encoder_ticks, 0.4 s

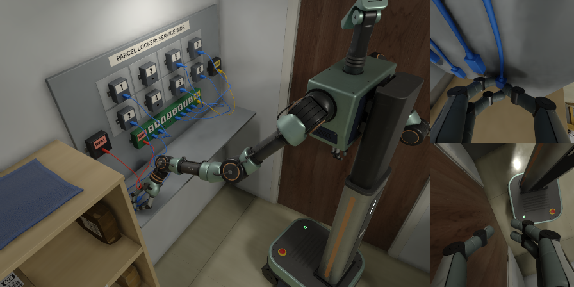R joints -50 5 136 2 -101 -77, 100 -257 780, -25 -4 -97, 14 99 -8, 27, tips 0 -23 145, 12 22 147, -12 21 146. L joints 29 34 49 -14 -62 3, 539 708 837, 13 71 -69, -96 -8 -27, 0, tips 0 9 140, 12 -16 144, -12 -1 139. Torso joints 735. Base. Camera -344 1012 1849, 59 -52 -62, -69 -72 -5
1482,2110,3599,2074,898,1168,27,0,-23,145,12,22,147,-12,21,146,2374,2429,2603,1885,1339,2087,0,0,9,140,12,-16,144,-12,-1,139,735,0,0,2048

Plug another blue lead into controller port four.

1483,2106,3600,2070,896,1165,27,0,-23,145,12,22,147,-12,21,146,2375,2429,2595,1887,1345,2087,17,0,20,145,12,-20,147,-12,-10,147,735,0,0,2048
